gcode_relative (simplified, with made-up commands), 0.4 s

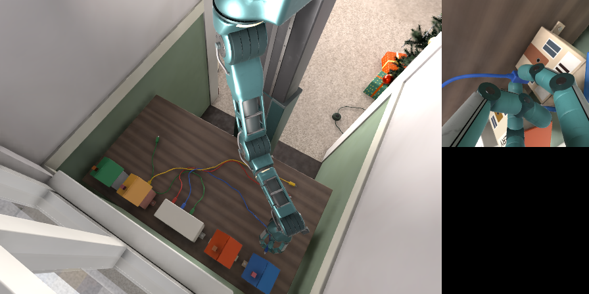R 304 397 72, 50 11 -86, 84 18 52, 21, tips 0 29 106, 11 6 154, -12 7 154. Base. Camera 463 308 1083, -29 -29 -91, -70 72 -1

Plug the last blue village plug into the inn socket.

G91 G1 X1.6 Y3.2 Z-4.4 A0.1 B0.5 C-0.5 S6.1
